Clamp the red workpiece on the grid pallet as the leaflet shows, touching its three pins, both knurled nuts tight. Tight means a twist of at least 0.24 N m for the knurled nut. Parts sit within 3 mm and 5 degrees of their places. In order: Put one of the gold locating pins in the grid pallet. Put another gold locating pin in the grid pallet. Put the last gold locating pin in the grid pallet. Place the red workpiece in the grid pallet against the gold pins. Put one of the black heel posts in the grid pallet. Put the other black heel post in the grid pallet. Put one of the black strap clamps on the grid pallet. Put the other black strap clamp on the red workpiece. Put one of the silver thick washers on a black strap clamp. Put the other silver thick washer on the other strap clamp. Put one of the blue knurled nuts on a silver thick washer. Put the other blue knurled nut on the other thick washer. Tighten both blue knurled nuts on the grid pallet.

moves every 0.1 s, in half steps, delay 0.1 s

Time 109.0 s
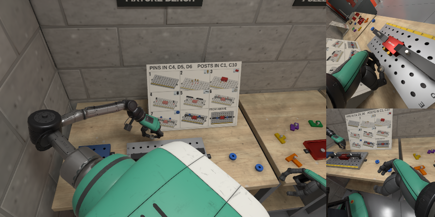C544 R623681336430572498498500600042t515518624i524575626m506575625r490540566l479539560e625645237 L502702402501600500403501522010t518471606i518436607m506456564r490458557l478459552e412634363

L628478446500554500500
L628478449500552500500e599564569
L621478453499548499500e608552560
L608482457500544497500e608540549
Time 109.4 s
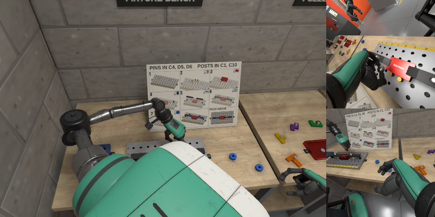C544 R623681337430572498498500600042t515518624i524575626m506575625r490540566l479539560e625645237 L528697391501600499418502557010t518471606i518436607m506456564r490458557l478459552e432648378

L573502469501530499500
L536518485501516499500
L509516495
hold
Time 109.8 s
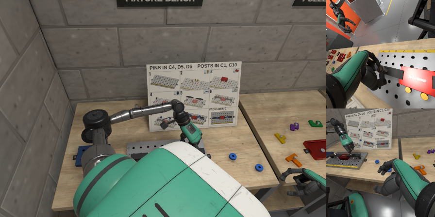C544 R623681337430572498498500600042t515518624i524575626m506575625r490540566l479539560e625645237 L539699387502600499427502569010t518471606i518436607m506456564r490458557l478459552e443652381

L499500499
hold
hold
hold
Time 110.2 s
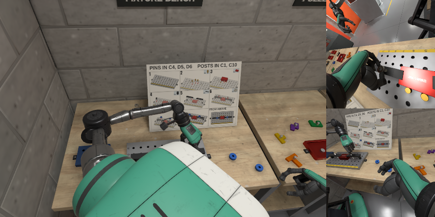C544 R623681337430572498498500600042t515518624i524575626m506575625r490540566l479539560e625645237 L539699387502600499427502569010t518471606i518436607m506456564r490458557l478459552e443652381

L496500498499500501500
L494500497
L494500497t499499499i501505498
L499502499
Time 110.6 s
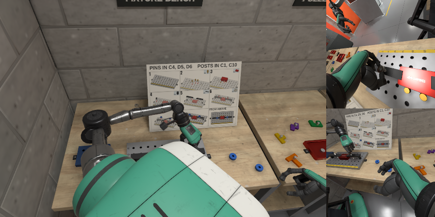C544 R623681337430572498498500600042t515518624i524575626m506575625r490540566l479539560e625645237 L538699386501600499427502569010t518471606i518436607m506456564r490458557l478459552e442652381

L500504500501500501500
L500506500
L500506500
L499510499
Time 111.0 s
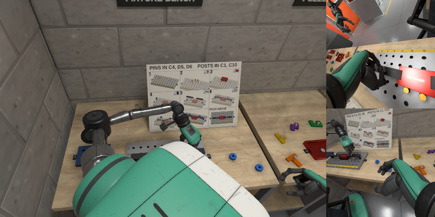C544 R623681337430572498498500600042t515518624i524575626m506575625r490540566l479539560e625645237 L538700386501600499427501569010t517471606i518436607m506456564r490458557l478459552e443652381

L499512499
L500514500
L500514500
L500514500
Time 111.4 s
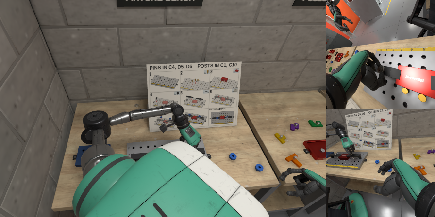C544 R623681337430572498498500600042t515518624i524575626m506575625r490540566l479539560e625645237 L538703386501600499427501569010t517471606i518436607m506456564r490458557l478459552e443653381

L500508500
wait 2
Li500502499
Lt501500500i500501500
Lt500501500i500499500
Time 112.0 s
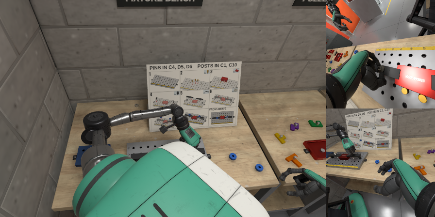C544 R623681337430572498498500600042t515518624i524575626m506575625r490540566l479539560e625645237 L538704386501600499427501569010t517471606i518436607m506456564r490458557l478459552e443654381

Lt500502500i500498500
Lt499503500i500497500
Lt499503500
Lt499506500i499493500m500501504r500502502l500501502
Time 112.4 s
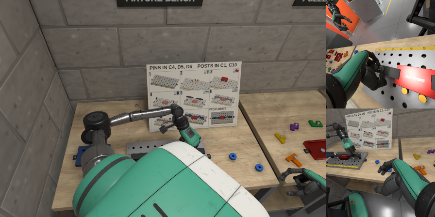C544 R623681337430572498498500600042t515518624i524575626m506575625r490540566l479539560e625645237 L538704386501600499427501569014t517474606i518434607m506456564r490458557l478459552e443654381

Li499492500m500500506r500501504l500500503
Lt500503500i499492500m500501507l500501503
Li499497500m500500506r500500503l501503504
Li500501500l501502504
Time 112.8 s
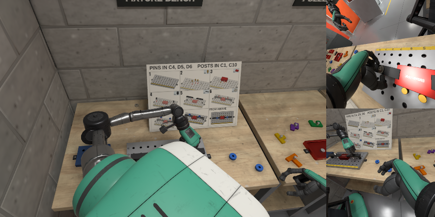C544 R623681337430572498498500600042t515518624i524575626m506575625r490540566l479539560e625645237 L538704386501600499427501569023t517479606i517425607m506456571r490459561l478459555e443654381

Lr500500502
L500488500m500500501r499500502
L500468500l500500501
L491450503500494500500r500500502l500500501
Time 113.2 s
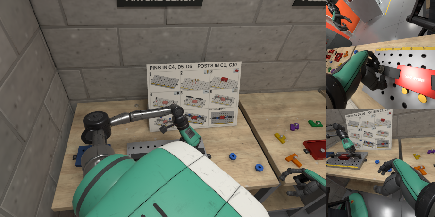C544 R623681337430572498498500600042t515518624i524575626m506575625r490540566l479539560e625645237 L538703386501600499427501569022t517479606i517427607m506456574r490459563l479461558e443653381

L477442508500484500500r500500502l500500501
L450454517500466500500
L417480529499444501500r500501501
L392500537499428501500
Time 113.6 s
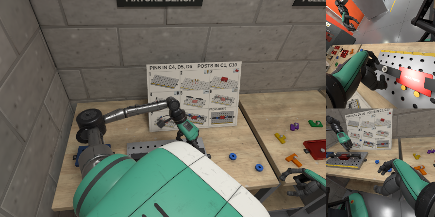C544 R623681337430572498498500600042t515518624i524575626m506575625r490540566l479539560e625645237 L531693389501600500416501555022t517479606i517427607m506456574r490459565l479461559e430646376

L386504540500424500500
L387506539500424500500
L389508540499424501500
L387510541499424501500e440432414
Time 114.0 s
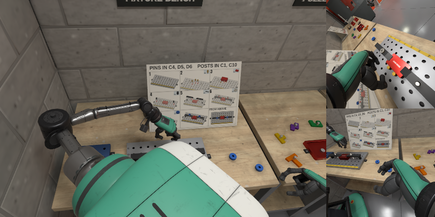C544 R623681337430572498498500600042t515518624i524575626m506575625r490540566l479539560e625645237 L507694397501600499400501502022t517479606i517427607m506456574r490460566l479461559e409630359

L386510543501426501500e455438418
L389512546501426501500
L393516547500424503500
L408518557500430500500
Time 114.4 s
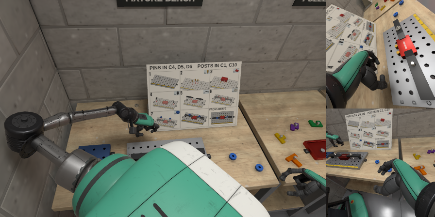C544 R623681336430572498498500600042t515518624i524575626m506575625r490540566l479539560e625644237 L484697407500600499414500449022t517479606i517427607m506456574r490460566l479461559e402617344

L425520572501442501500
L444522589500460503500
L464524604500478503500
L479526617501488501500
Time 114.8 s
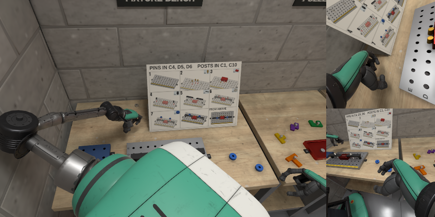C544 R623681336430572498498500600042t515518624i524575626m506575625r490540566l479539560e625644237 L469701423501600498439499421022t517479606i517427607m506456574r490460566l479461559e404619348

L492526624501492501500
L500524622501494501500
L505524615501494501500
L508524603
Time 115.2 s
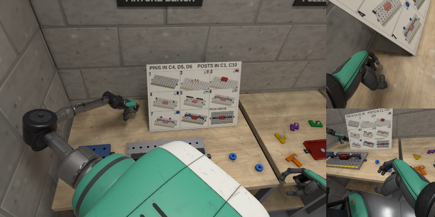C544 R623681337430572498498500600042t515518624i524575626m506575625r490540566l479539560e625644237 L467706448500600498444499417022t517479606i517427607m506456574r490460566l479461559e412633362

L512522594
L514522587
L514522584
L513526568
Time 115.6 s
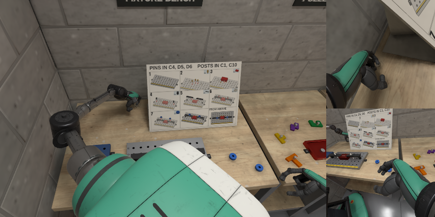C544 R623681337430572498498500600042t515518624i524575626m506575625r490540566l479539560e625644237 L469711467501600498445499417022t517479606i517427607m506456574r490460566l479461559e426646374

L510530545
L507526524
hold
hold
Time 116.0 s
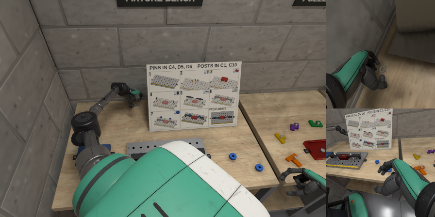C544 R623681337430572498498500600042t515518624i524575626m506575625r490540566l479539560e625644237 L470716476500600499445499417022t517479606i517427607m506456574r490460566l479461559e435651378

L501500499
hold
hold
hold
L503500500
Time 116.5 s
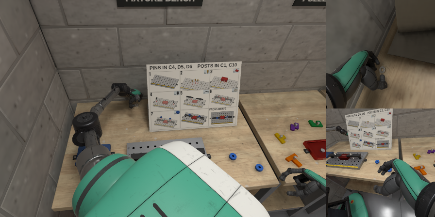C544 R623681337430572498498500600042t515518624i524575626m506575625r490540566l479539560e625644237 L470716476500600499444499417022t517479606i517427607m506456574r490460566l479461559e435651378

hold
hold
hold
L498512504
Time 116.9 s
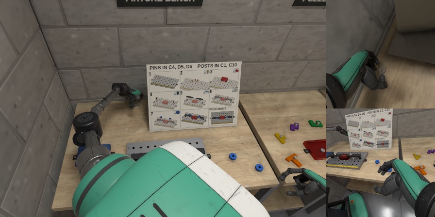C544 R623681337430572498498500600042t515518624i524575626m506575625r490540566l479539560e625644237 L470716476500600499444499417022t517479606i517427607m506456574r490460566l479461559e435652378

L498524510
L498528507
L500522503
L500512500
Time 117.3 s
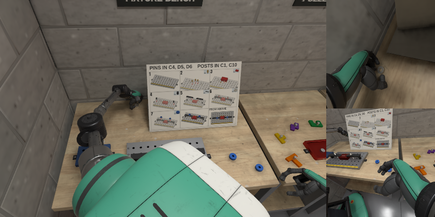C544 R623681337430572498498500600042t515518624i524575626m506575625r490540566l479539560e625644237 L470721478501600499444500417021t517479606i517428607m506456574r490460566l479461559e439654379

L499506499i500500501
hold
Li500500502
L500506500499500501500t500498500i500502501
Lt500495500i500504501
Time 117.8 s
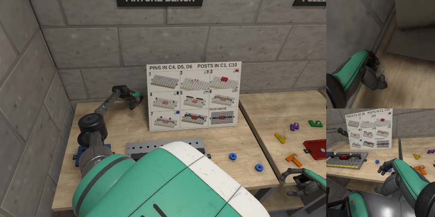C544 R623681336430572498498500600042t515518624i524575626m506575625r490540566l479539560e625644237 L470721478501600499445500417021t517478606i517428607m506456574r490460566l479461559e439654379

Li500504501
Li500504501
Li500504501
Lt501498500i501504501
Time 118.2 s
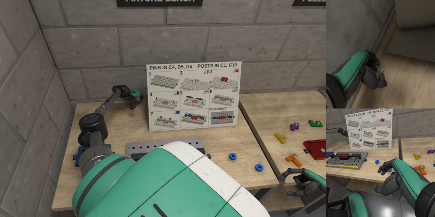C544 R623681336430572498498500600042t515518624i524575626m506575625r490540566l479539560e625644237 L470721478501600499445500417014t517474606i517433607m506456574r490460566l479461559e439654379

Li501504501
Lt501497500i500504501
Lt500497500i499499501
Lt500499500i500501500
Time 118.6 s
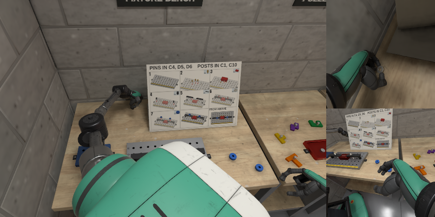C544 R623681336430572498498500600042t515518624i524575626m506575625r490540566l479539560e625644237 L470721478501600499445500417011t517472606i518436607m506456574r490460566l479461559e439654379

L497506497t500498499i500502499m500500497r500500497l501499498
hold
Lt500497499i500504499m500500497r500500497l501500497
L499502499m500500497r500500497l500500498
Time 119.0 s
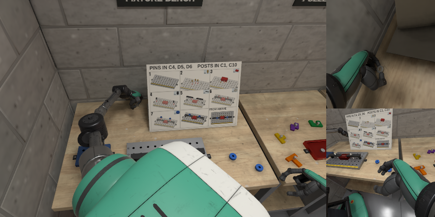C544 R623681336430572498498500600042t515518624i524575626m506575625r490540566l479539560e625644237 L470721478501600499445500417010t517471606i518435606m506456571r490460563l479460557e439654379

L499500499m500500497l500500498
L499494499m500500497r500500497l500500498
L499488499
L500476500i501504499m500500497r500499498l500499498
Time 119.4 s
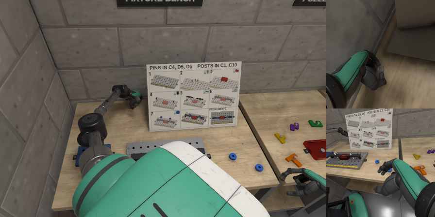C544 R623681337430572498498500600042t515518624i524575626m506575625r490540566l479539560e625644237 L470720478500600499444499417010t517471606i518436607m507456568r490460560l479461555e438654379

L500468497
L502462482
L502462459m500499498r500499499l500499498
L505474424
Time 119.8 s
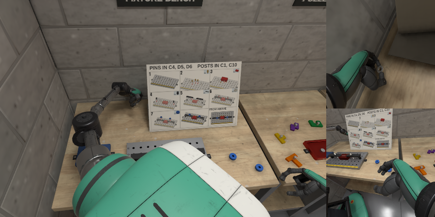C544 R623681337430572498498500600042t515518624i524575626m506575625r490540566l479539560e625644237 L470713474500600499445499417010t517471606i518436607m507456565r490459559l478459553e431650376

L505488393
L508498373r499499499
L509500367
L510500366e443432441
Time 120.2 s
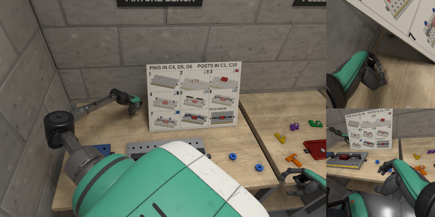C544 R623681336430572498498500600042t515518624i524575626m506575625r490540566l479539560e625644237 L472712449499600500445499417010t517471606i518436608m507455564r490458557l478459552e413635364

L510500369e456438442
L513500372
L515500377
L536490405497502497500
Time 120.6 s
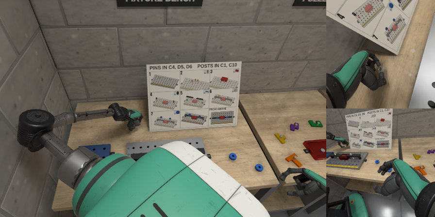C544 R623681337430572498498500600042t515518624i524575626m506575625r490540566l479539560e625644237 L474712423499600500445499417010t517471606i518436608m507455564r490458557l478459552e405623352

L559482438
L585474479
L606468509
L615462528
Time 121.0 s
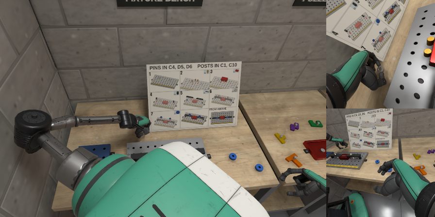C544 R623681336430572498498500600042t515518624i524575626m506575625r490540566l479539560e625644237 L490706416500600499444499417010t517471606i518436608m507455564r490458557l478459552e407627357

L620460532
L612460531
L603464526
L579472522
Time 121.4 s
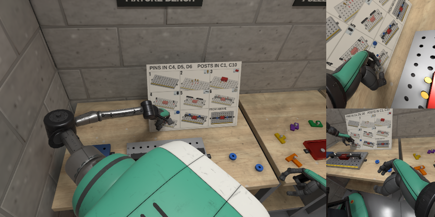C544 R623681337430572498498500600042t515518624i524575626m506575625r490540566l479539560e625644237 L514698423500600498444498417010t517471606i518436608m507455564r490458557l478459552e421642371

L556480515
L530490508
hold
hold
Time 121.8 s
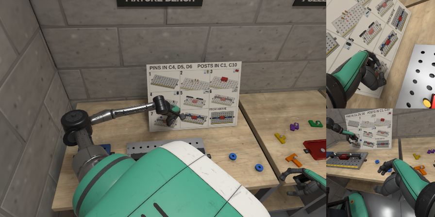C544 R623681337430572498498500600042t515518624i524575626m506575625r490540566l479539560e625644237 L521696425500600499444499417010t517471606i518436608m507455564r490458557l478459552e427646375

hold
hold
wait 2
L497498500
hold
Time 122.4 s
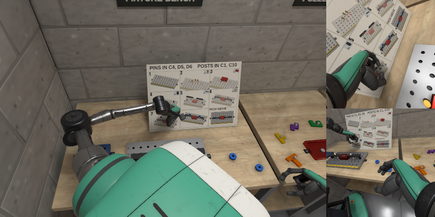C544 R623681337430572498498500600042t515518624i524575626m506575625r490540566l479539560e625644237 L521696425500600499444499417010t517471606i518436608m507455564r490458557l478459552e427646375

hold
L500500500
hold
B500499502
B500497509
B500494520
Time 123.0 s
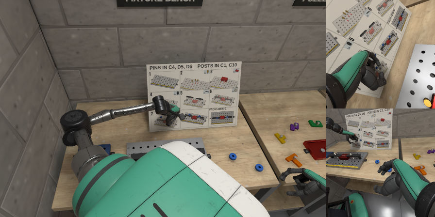C544 R623681337430572498497500600042t515518624i524575626m506575625r490540566l479539560e626644238 L520696425500600499445499417010t517471606i518436608m507455564r490458557l478459552e426646373

B501490532
Li501505498 B501485543
B502482553
B502480562
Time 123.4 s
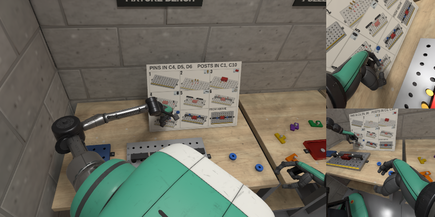C544 R620681346431572491487500599042t515518624i524575626m506575625r490540566l479539560e634644249 L509696423500600499453499412010t517471606i518436608m507455564r490458557l478459552e419646360

B502477569
B502475575
B503474579
B503474581
